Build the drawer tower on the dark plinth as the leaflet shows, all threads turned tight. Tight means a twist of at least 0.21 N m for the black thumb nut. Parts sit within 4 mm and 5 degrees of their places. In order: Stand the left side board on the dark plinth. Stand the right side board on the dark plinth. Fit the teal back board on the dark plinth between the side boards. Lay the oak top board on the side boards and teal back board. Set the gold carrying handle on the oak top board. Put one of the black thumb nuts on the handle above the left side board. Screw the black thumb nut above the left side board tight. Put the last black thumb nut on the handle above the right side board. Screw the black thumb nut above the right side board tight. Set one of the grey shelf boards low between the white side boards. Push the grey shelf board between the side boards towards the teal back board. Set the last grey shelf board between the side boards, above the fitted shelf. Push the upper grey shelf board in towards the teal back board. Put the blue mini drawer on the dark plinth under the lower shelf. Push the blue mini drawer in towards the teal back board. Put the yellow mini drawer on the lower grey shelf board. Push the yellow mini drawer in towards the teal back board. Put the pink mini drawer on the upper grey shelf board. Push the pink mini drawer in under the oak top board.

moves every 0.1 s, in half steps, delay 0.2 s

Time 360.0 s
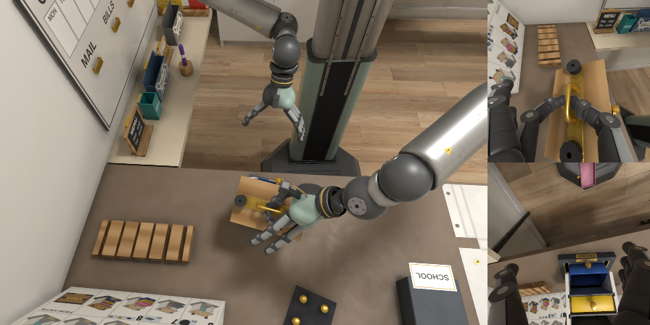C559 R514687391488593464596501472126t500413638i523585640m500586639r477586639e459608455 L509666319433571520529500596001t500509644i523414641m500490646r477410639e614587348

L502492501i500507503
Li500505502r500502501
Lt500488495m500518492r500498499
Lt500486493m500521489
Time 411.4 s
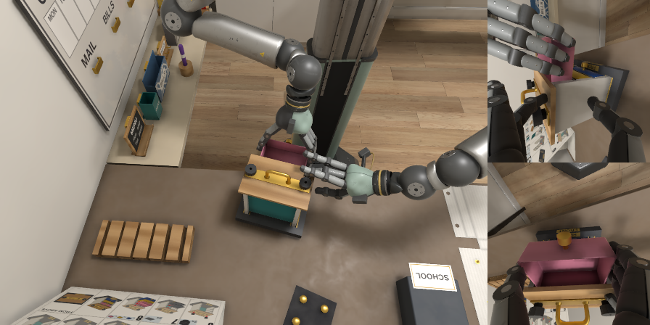C559 R522679364488594468595502470122t500426645i523567646m500566646r477566646e459616428 L540681343416548525546588485061t500539645i523401632m500460647r477397629e657603358

Lm500521497
R500498500 L503508503
Lm500521497
L504508501
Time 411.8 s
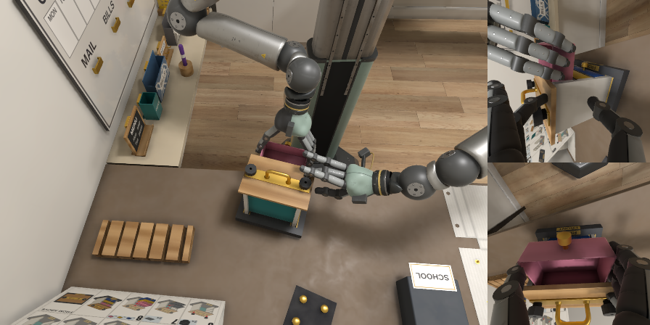C559 R521679363488594468595502469122t500426645i523567646m500566646r477566646e460617429 L540681343416548525546588486060t500539645i523401632m500461646r477397629e657603358

L504508501m500521497
hold
L504508501
hold
Rt500518505i500492502m500486503r500485503 L504508501
Rt500506502i500497501m500495501r500495501
R502500501t500500501i500501500m500501500r500501500
Rt500500501
Rt500501501i500501500m500501500r500501500 L506508502m500519497
Rt500501501i500501500m500501500r500501500
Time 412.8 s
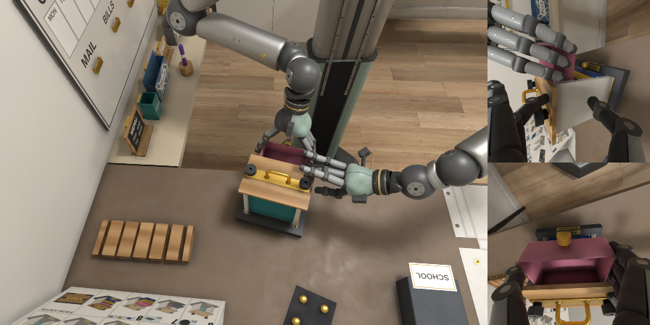C559 R521680363488594468595502469126t500423644i523568646m500568646r477568646e460617429 L540680343416548525546588486058t500539645i523401632m500463646r477397629e657603358

Rt500499499i500503500m500503500r500503500 L504508501
R501498503t500495497i500505500m500503501r500505500
Rt500492494i500511497m500511497r500511497
Rt500490493i500512495m500512495r500512495 Lm500518498
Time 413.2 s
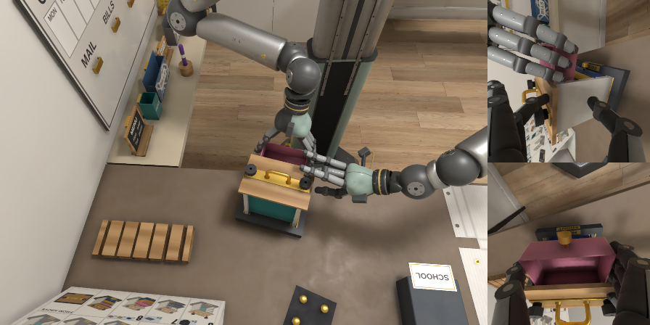C559 R521680363488594468595502469126t500422644i523571646m500571646r477571646e460617429 L540680343416548525546587486058t500539645i523401632m500463646r477397629e657603358

Rt500493495m500510495
Rt500496498 Lm500517498
Rt500499500
Rt500501501
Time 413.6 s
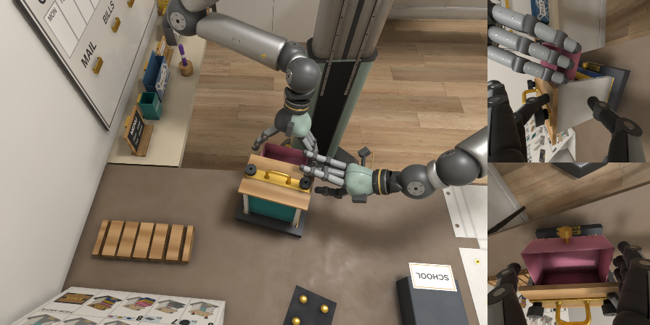C559 R521679363488594468595502469126t500414638i523583641m500582641r477583642e460617429 L540680343416548525546587486058t500539645i523401632m500463647r477397629e657603358

hold
Lm500516498
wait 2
R503500503
R508500518
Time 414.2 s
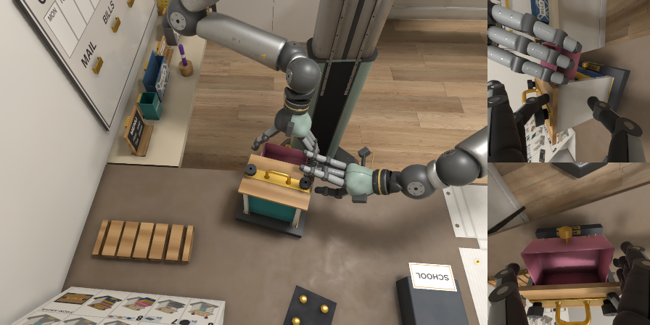C559 R521679363488594468595502469126t500414638i523584641m500584641r477584641e460617429 L540680343416548525546587486058t500539645i523401632m500463647r477397629e657603358

R514498536 Lm500515498
R517496550499498502500
R518498559
R516498562e474440412
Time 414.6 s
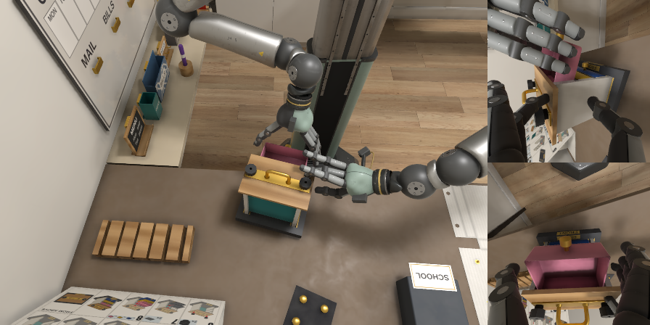C559 R524680369488594467595502470126t500414638i523584641m500584641r477584641e452608415 L540680343416549525546587486058t500539645i523401632m500463647r477397629e657603358

R523498567e495460425 Lm500514498
R516500564501504498500
R495506541501510498500
R480514524503514499500
